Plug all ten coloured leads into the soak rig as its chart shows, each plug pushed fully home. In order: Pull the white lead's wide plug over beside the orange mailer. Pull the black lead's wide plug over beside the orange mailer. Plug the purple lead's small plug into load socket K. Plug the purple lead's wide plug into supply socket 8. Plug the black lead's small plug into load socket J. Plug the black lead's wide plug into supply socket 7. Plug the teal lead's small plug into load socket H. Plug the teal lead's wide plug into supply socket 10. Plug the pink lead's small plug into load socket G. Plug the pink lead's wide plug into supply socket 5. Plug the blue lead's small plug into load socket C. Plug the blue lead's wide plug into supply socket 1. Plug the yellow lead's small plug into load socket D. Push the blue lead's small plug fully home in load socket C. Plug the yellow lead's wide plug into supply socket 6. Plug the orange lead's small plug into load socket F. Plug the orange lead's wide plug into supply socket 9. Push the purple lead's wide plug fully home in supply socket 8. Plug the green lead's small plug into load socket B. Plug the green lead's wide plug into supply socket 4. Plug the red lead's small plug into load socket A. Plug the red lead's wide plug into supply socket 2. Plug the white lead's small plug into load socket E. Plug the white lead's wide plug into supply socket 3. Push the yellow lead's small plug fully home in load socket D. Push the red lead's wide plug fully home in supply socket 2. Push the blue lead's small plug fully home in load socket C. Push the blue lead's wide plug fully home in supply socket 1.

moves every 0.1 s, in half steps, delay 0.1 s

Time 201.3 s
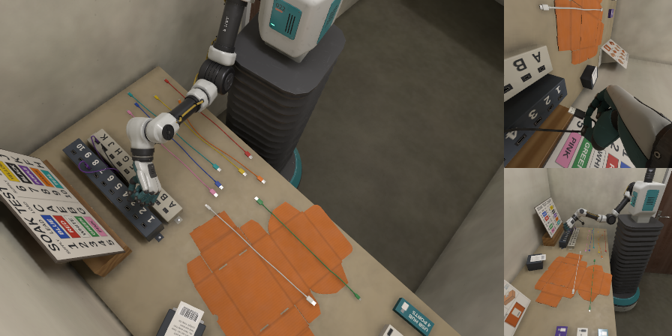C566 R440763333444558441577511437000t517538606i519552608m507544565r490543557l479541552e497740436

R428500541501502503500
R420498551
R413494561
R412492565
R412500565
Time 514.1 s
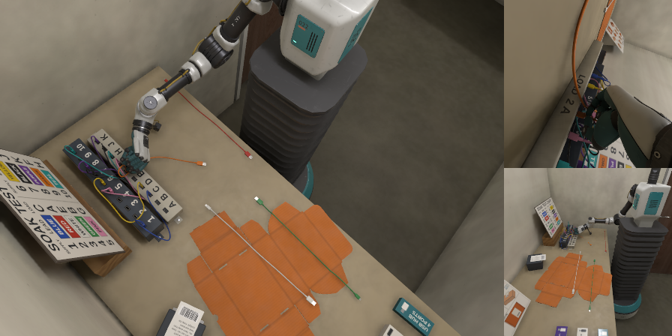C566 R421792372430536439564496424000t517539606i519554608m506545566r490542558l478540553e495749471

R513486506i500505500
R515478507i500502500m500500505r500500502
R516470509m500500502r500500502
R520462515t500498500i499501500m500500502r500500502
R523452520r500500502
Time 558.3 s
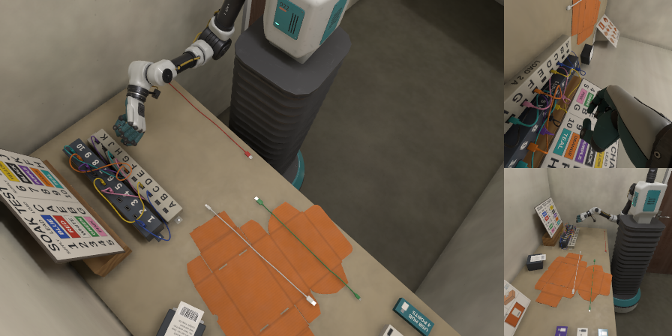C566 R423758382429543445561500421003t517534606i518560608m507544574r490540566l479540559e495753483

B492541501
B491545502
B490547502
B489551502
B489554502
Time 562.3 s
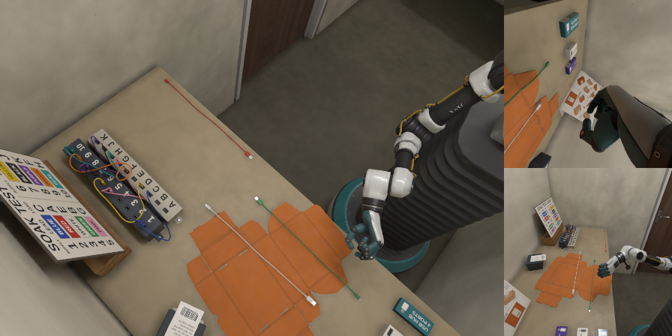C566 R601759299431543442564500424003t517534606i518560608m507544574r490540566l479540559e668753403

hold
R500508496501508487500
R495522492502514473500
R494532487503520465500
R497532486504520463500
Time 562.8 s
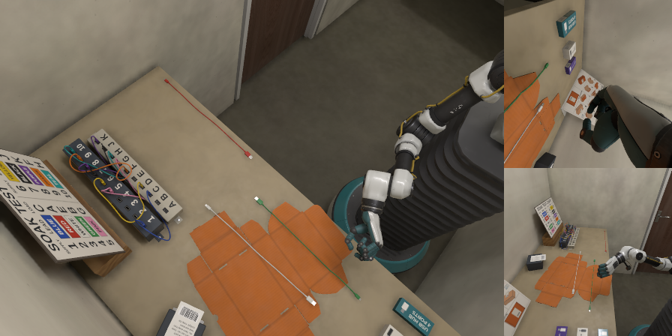C566 R601760298432548445561495421003t517534606i518560608m507544574r490540566l479540559e669753401

R499530487504520463500
R499528487502520462500
R501528486501522464500
R504526484501522464500
R506526485503522465500
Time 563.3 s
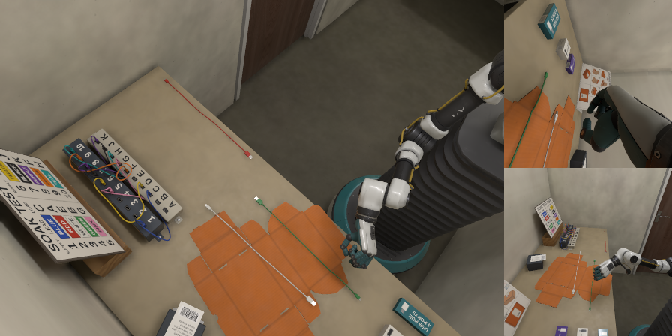C566 R600769295442569456544481412003t517534606i518560608m507544574r490540566l479540559e669752394

R507524483503522465500
R508524484503522465500
R509522482500522466500
R511522483500522466500
R512520481502524467500
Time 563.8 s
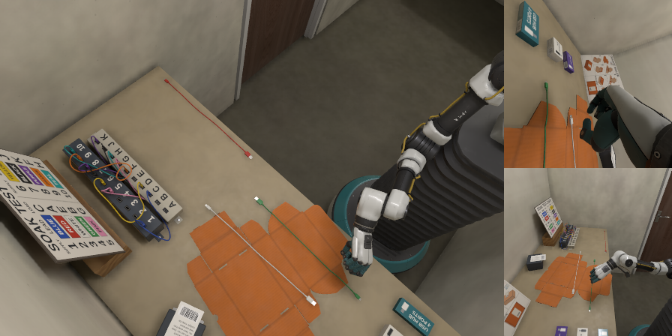C566 R602776292458584467521473406003t517534606i518560608m507544574r490540566l479540559e670751387

R514518482503524465500
R516518481503524465500
R517518479502524467500
R517518479502524467500
R518516477502526467500
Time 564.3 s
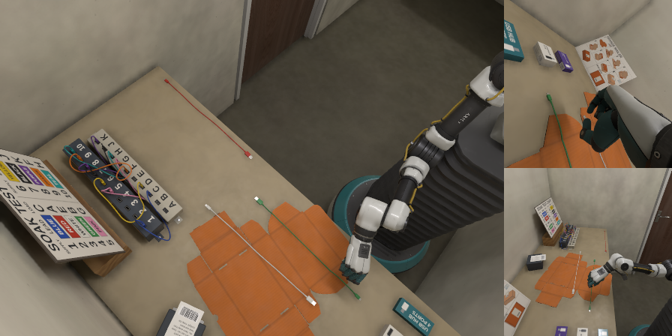C566 R605782288477594474494473404003t517534606i518560608m507544574r490540566l479540559e671749380

R519514478502526467500
R522512476503526469500
R522510476503526469500
R522510476503526469500
R523510475504528467500
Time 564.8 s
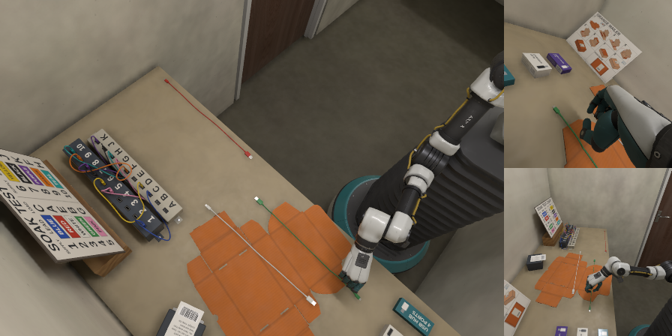C566 R610786282499598479468480408003t517534606i518560608m507544574r490540566l479540559e672747373

R525512475503528469500
R523514473503528469500
R525524473505528472500
R523534475504526474500
R517550483503518482500
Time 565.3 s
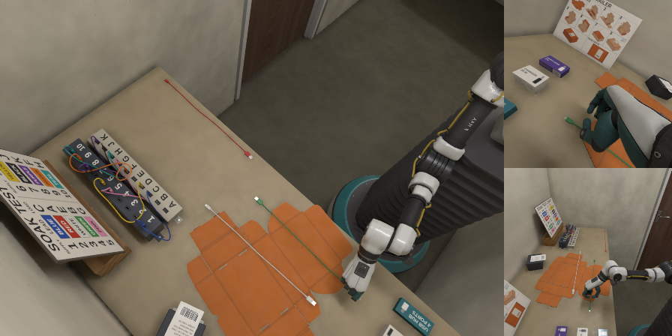C566 R616791276519596480444494417003t517534606i518560608m507544574r490540566l479540559e673743366

R509554493
R504538501
hold
R502500501
hold
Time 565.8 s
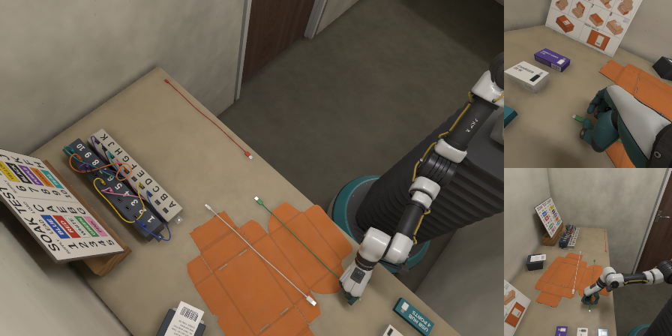C566 R618800274525594479438500422003t517534606i518560608m507544574r490540566l479540559e672742363

hold
hold
hold
R504504501500506500500
R504512501500512500500
R504518501502516501500
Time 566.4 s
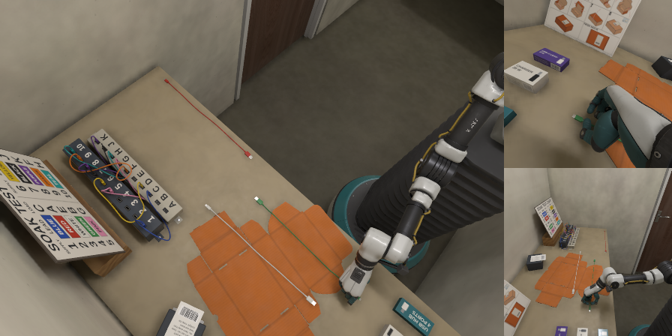C566 R618801274525594479436500423003t517534606i518560608m507544574r490540566l479540559e672742363

R504518500502516501500
R504518500
R504518500
R502514501
R502510501
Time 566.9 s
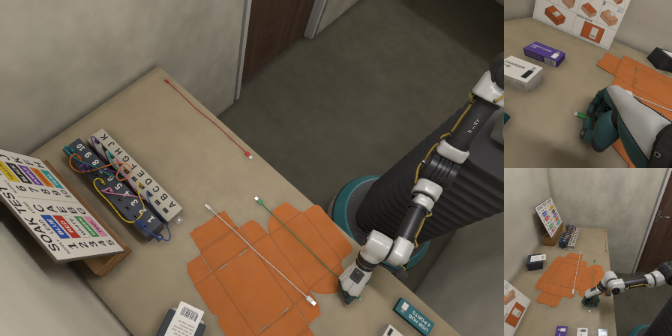C566 R618806274523595478430500429003t517534606i518560608m507544574r490540566l479540559e674741362

R502508501
R502506501
hold
hold
hold
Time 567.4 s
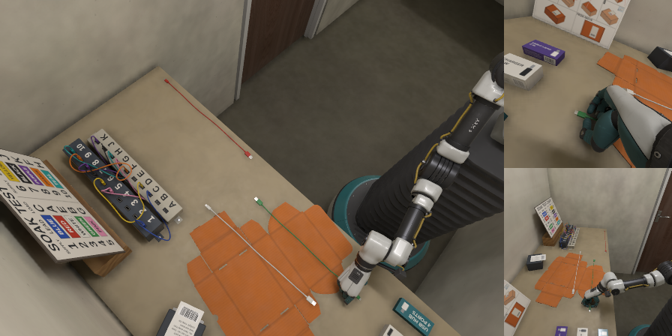C566 R618807274523595477430500429003t518534606i518560607m507544574r490540566l479540559e673741361

Rt500504501i500496501
hold
Ri501495500
Rt500502500i501495500
Rt499497500i500499500
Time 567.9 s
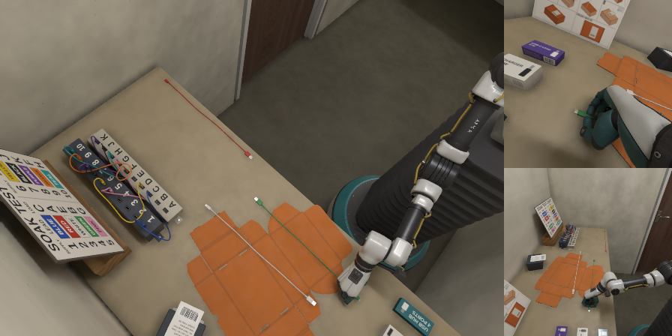C566 R618807274523595477430500429000t518537606i519556608m507544574r490540566l479540559e673741361

Rt500500499i500498499m500500499r500500499
Rt500504497i501495497m500500497r500500497l500500498
Rt500506497i501494497
Rm500500497r500500497l501500497
R506496502m500500497r500500497
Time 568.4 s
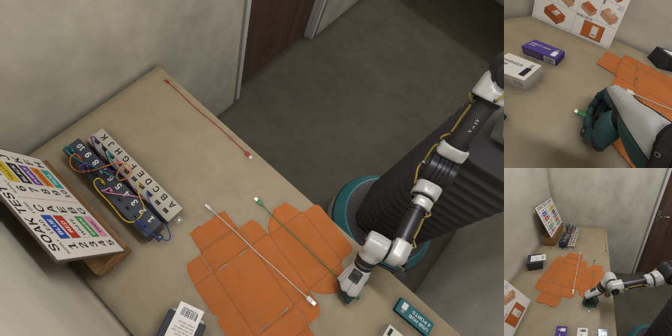C566 R618808274523595477430500429000t518538605i519553607m507544571r490540563l479540558e673741361

R506490502m500500497r500500497l501500498
R504482501t500504499m500500497r500500497l500500498
R502472501t500502500i500498500m500500497r500500497l500500498
R502464501m500500497r500501498l500500498
R502454501l500501499
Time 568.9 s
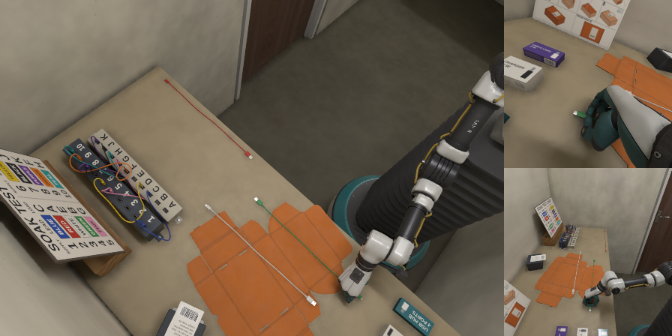C566 R618805274523595478430500429000t517538606i519553608m507544567r490540559l479540554e674742362

R504446500r499502500
R504444500m500500501
R504452501
R502462501
R502478501
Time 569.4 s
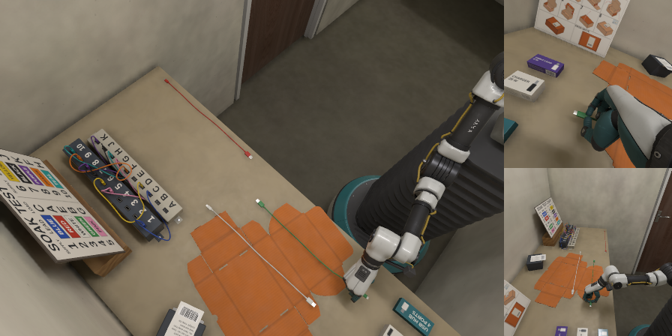C566 R618794274523595478430500429000t517537606i519553608m507544566r490541559l479541554e676743363

hold
hold
R493468508500502500500t501503498i501497498
R483440517t501504498i501496498m500500499
R467420536500500504500r500501499l500500499
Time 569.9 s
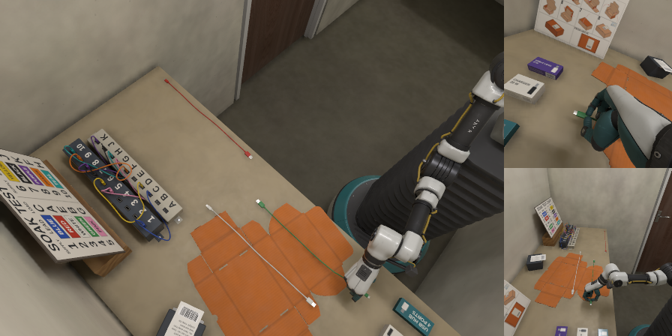C566 R617790275523595478430500429000t517537606i519553608m507544567r490541559l479541554e676743363

R457428554502498507500m500501499
R442446572502496511500m500501499
R433466583502494516500t501505498i501495498m500501498r500501498l500501499
R427480588504492519500t501506497i501495497
R426488591503492520500t500504498i500497498l500501499
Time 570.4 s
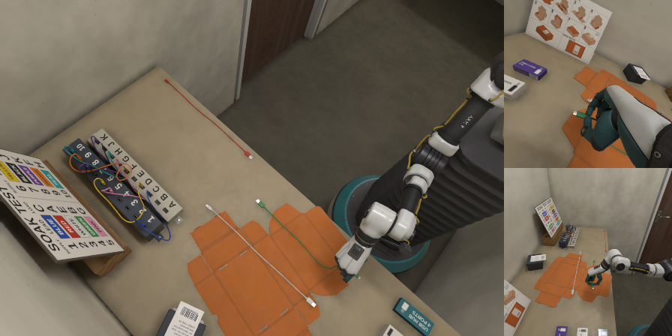C566 R604777289515597479431495427000t518538606i520552608m507545564r490543557l478541552e669746372

R428488592504490523500i500496498
R429486595505490526500
R431478594507488526500
R436474593509486527500
R440466593510482530500
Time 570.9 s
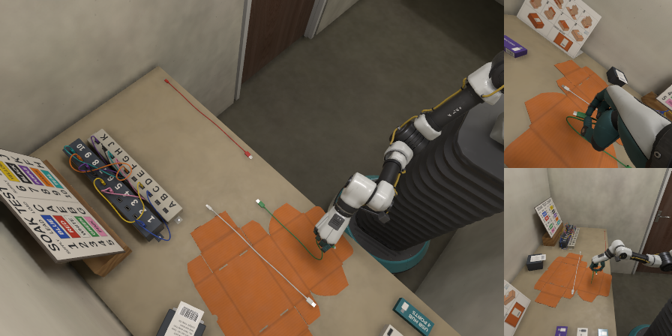C566 R586774311498599484440486422000t517538606i519552608m507545564r490543557l478542552e658747391

R445460592512478530500
R451454588512476530500
R460450581514474531500
R470448572514472529500
R478446562515472527500
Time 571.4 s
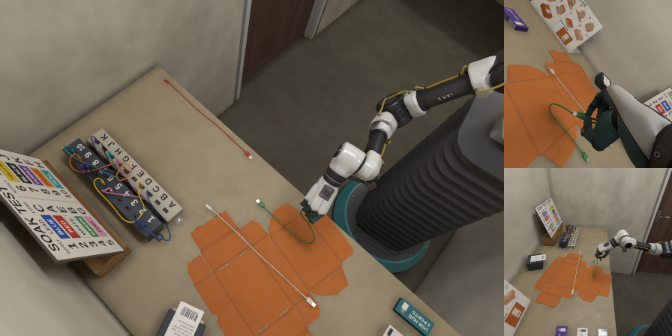C566 R573765332476597491459481410000t517538606i519552608m507545564r490543557l478542552e647742414

R486448553516472525500
R493448546516470525500
R501450537517468524500
R507452531518468520500
R513456522519468518500
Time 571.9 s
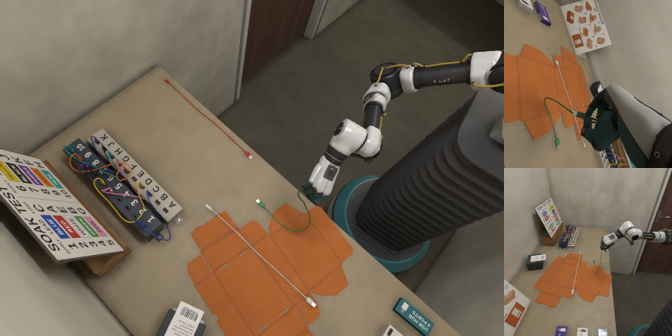C566 R570753344458591495486488402000t517538606i519552608m507545564r490543557l478542552e637728433

R518458520519466518500
R525462514517466517500m500500501
R528466511518468515500r500500501
R522478504512478509500
Rl501499501
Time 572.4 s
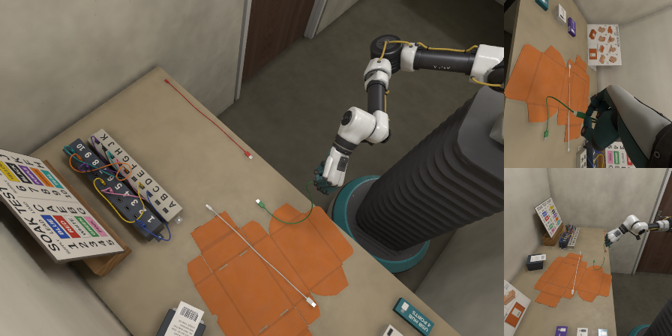C566 R574745348447585495513502401000t517538606i519552608m507545564r490543557l478542552e630710444

hold
hold
hold
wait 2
B501497500
B503491500
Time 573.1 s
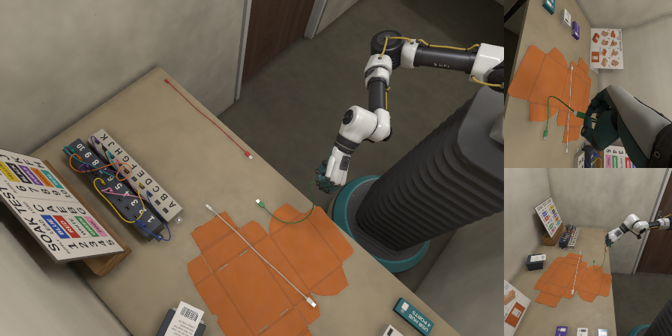C566 R575744348447585495515503401000t517538606i519552608m507545564r490543558l478541552e629707446

B506484500
B508478500
B510472500
B512465500
B514459500
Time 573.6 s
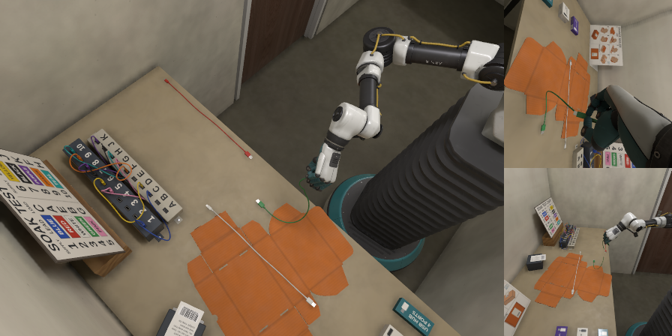C566 R566744350447585495515503401000t517538606i519552608m507545564r490543558l478541552e620706448

B516455500
B518450500
B519446499
B520442499
B522439500
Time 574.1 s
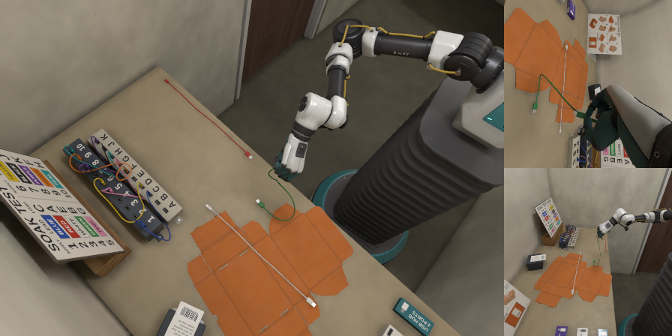C566 R542744357447585495515503401000t517538606i519552608m507545564r490543558l478541552e596707455

B523438500
B523436500
B523434500
B524433500
B523434500
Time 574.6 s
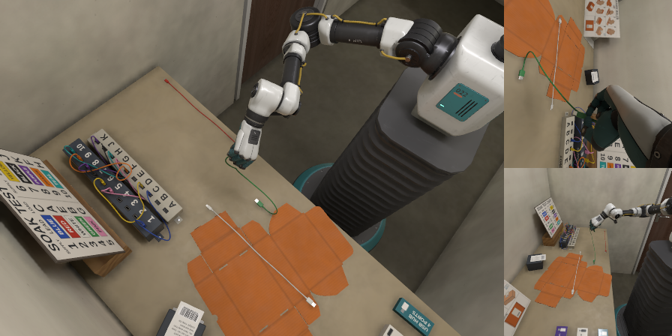C566 R508744365447585495515503401000t517538606i519552608m507545564r490543558l478541552e563707463

B523435500
B522437500
B522440499
B520443499
B519446500
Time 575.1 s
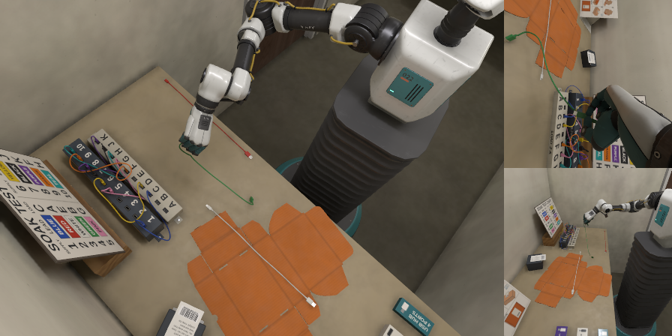C566 R474744375447585495515503401000t517538606i519552608m507545564r490543558l478541552e529707472

B518450500
B517454500
B514460500
B511467500
B510472500
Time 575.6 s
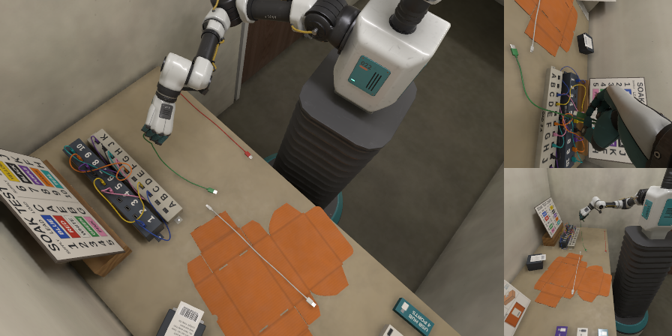C566 R449745382447585495515503401000t517538606i519552608m507545564r490543558l478541552e504707479

B508478500
B506484500
B503491500
hold
hold
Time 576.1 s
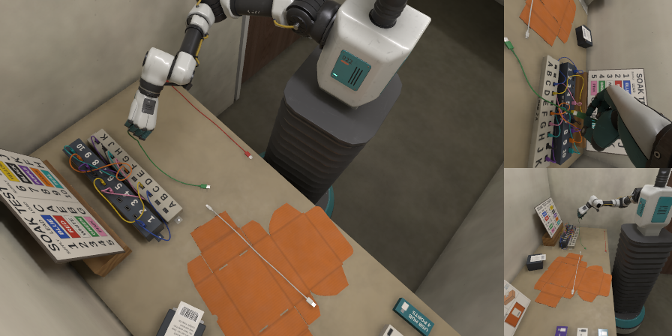C566 R438744384447585495515503401000t517538606i519552608m507545564r490543558l478541552e493707482

hold
hold
hold
hold
hold
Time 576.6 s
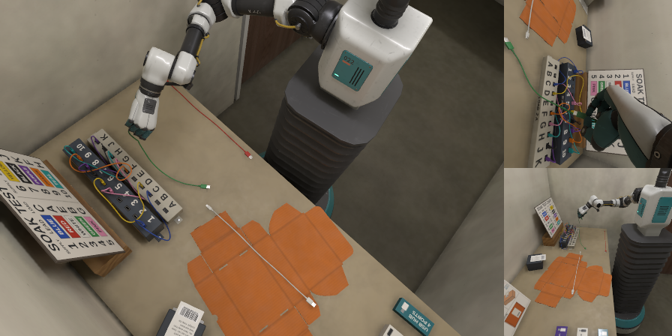C566 R439744384447585495515503401000t517538606i519552608m507545564r490543558l478541552e493707482

hold
hold
R512524490503490510500
R522552483505478519500
R533576474507470526500t501505498
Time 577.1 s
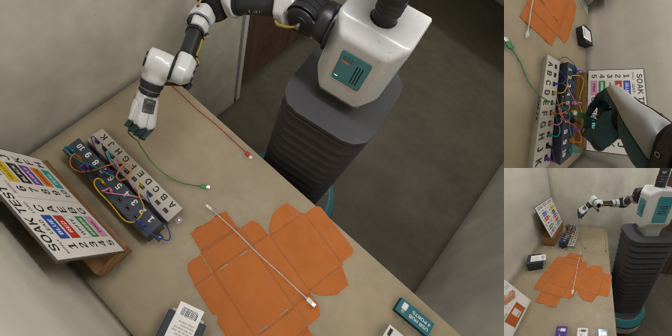C566 R439745384446584494516504401000t517538606i519552608m507545564r490543558l478541552e494709482

R540574468508468529500t501504499
R549572463508468529500
R554568454510468530500
R553568445509470527500
R549566433510474525500
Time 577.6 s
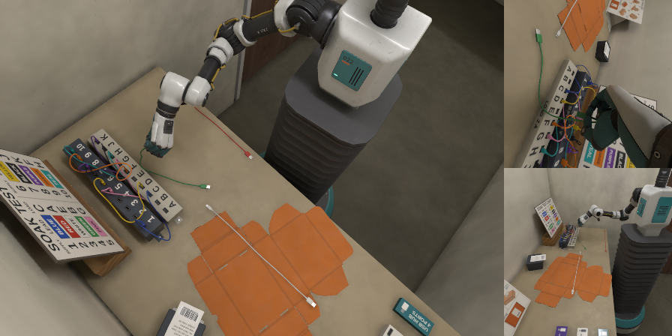C566 R447762377432571484538516409000t518538606i519552608m507545564r490543558l478541552e511736471

R533566419507480520500
R518560404505486515500
R503554398
R494548399501496503500t501505498i501495497m500500499r500500499l500501499
R484544414t501506497i501494496
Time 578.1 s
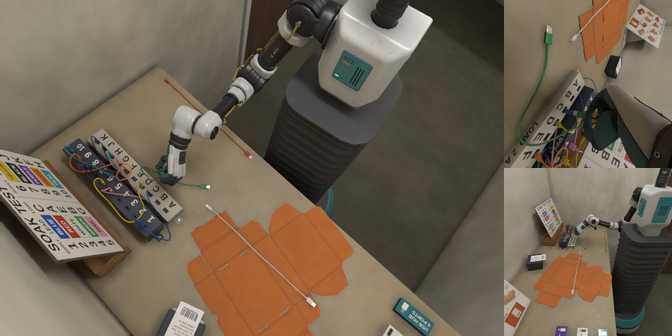C566 R454777357425562476548526416000t518538606i519552608m507545565r490543558l478541552e530752444

R476542435500498500500t501507497r500500498
R478542462t501508496i502493495m500500499
R486538482i502492495
R497524492t501508496
R501508498t501507496i499493496
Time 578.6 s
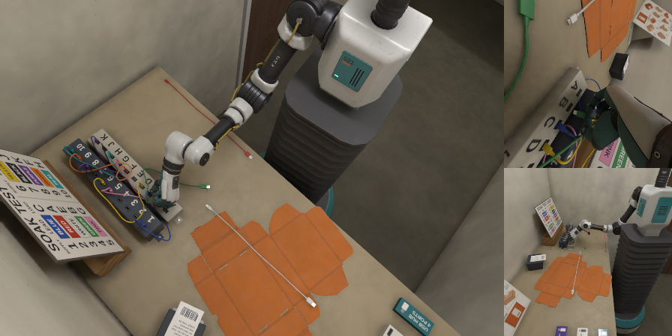C566 R449788343425562476549527417000t518539606i522552608m507545563r490543556l478542551e529750427

Rt500504498i496496498l500500499
Ri496497498l501500500
Rm500500501r500500501
hold
hold
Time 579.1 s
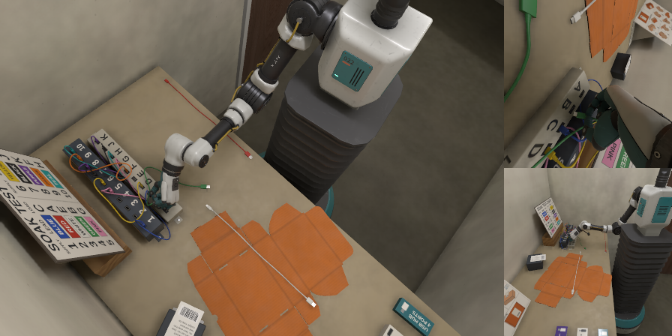C566 R449789343425562476549526417000t516539606i519552608m507545563r490543556l478542551e529750427

R502496501492494499500
R502496501482488495500
R501496503476484495500
R501498503476484495500
R502498501476484495500l500500501
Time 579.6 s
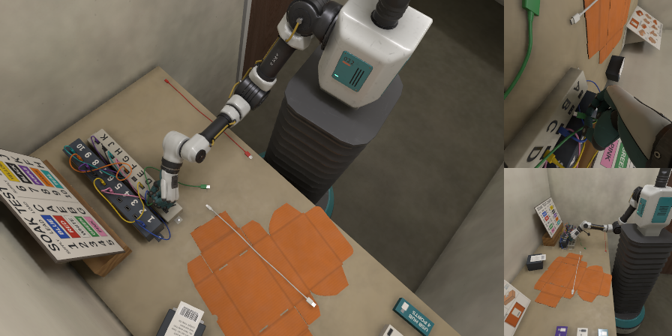C566 R449789343428561466554518418000t516539606i519552608m507545564r490543557l479542551e527750431

R502496501478484496500
R502496501484488496500i501495497
hold
hold
hold
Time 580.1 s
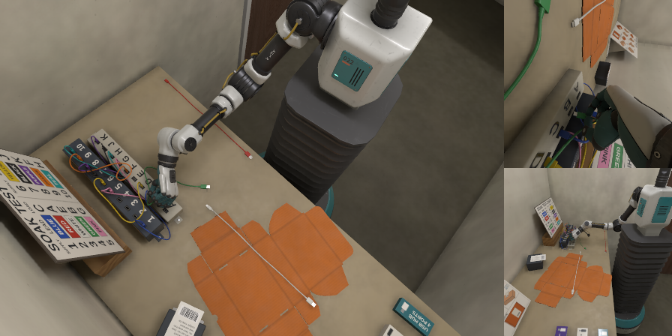C566 R449789342434557451563505422000t516539606i519552608m507545564r490543557l478542552e522748437

hold
R501502496494502504500
R501508496490504509500
R502510494491504507500
R500506494
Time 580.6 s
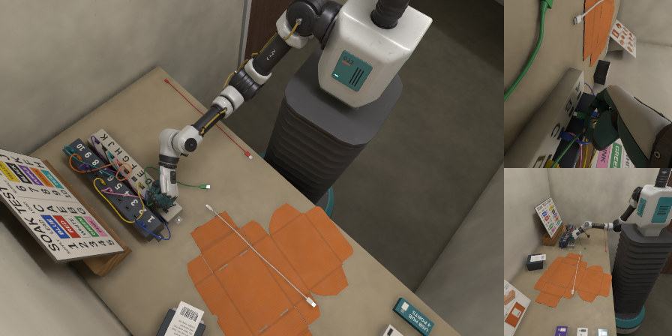C566 R449790342432553449562504421000t516539606i519552608m507545564r490543557l478542552e523749438

R501500492
R501500492
R503500493
R502500494498500499500
hold
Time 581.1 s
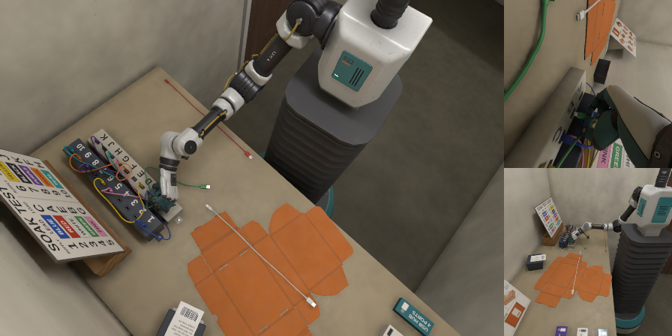C566 R448791340431552449561503421000t516539606i519552608m507545564r490543557l478542552e523749436

R503498499
hold
hold
hold
R506498502492498505500
